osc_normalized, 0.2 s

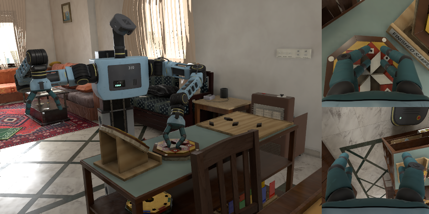R 337 -465 1061, 0 0 -100, 0 100 0, 112, tips 19 -66 131, 19 66 131, -19 66 131, -19 -66 131. L 592 30 875, 44 -42 -79, -54 -83 14, 20, tips 19 18 131, 19 -18 131, -19 -18 131, -19 19 131. Base. Camera 1638 -563 1342, -86 44 -24, 46 88 -4

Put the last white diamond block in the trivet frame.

[0.000, 0.000, 0.000, 0.000, 0.000, 0.000, -1.00, 0.000, 0.000, 0.000, 0.000, 0.000, 0.000, 0.000, 0.000, 0.000, 0.000, 0.000, 0.000, 0.003, -0.003, 0.006, 0.000, 0.000, 0.000, 0.40, 0.000, 0.043, 0.000, 0.000, -0.042, -0.001, 0.000, -0.058, 0.000, 0.000, 0.049, 0.000, 0.000, 0.000, 0.000]
